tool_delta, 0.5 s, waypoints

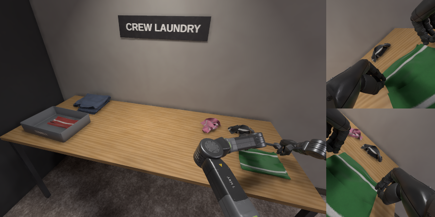R 711 659 635, 1 98 18, 6 -18 98, 0, tips 12 41 121, 24 50 126, 4 54 125, -13 52 122, -28 54 109. L 524 660 675, 6 98 17, -33 18 -92, 0, tips 14 -41 123, 22 -51 126, 4 -51 126, -13 -52 122, -28 -53 109. Base. Camera 733, 1 50 87, 100 -2 0

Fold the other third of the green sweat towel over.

R497534511509500502518t501489502i499515501m500510500r500512500l500512500 L496465511491500501515t501512501i500487500m500488499r500490500l500489500 B500500500
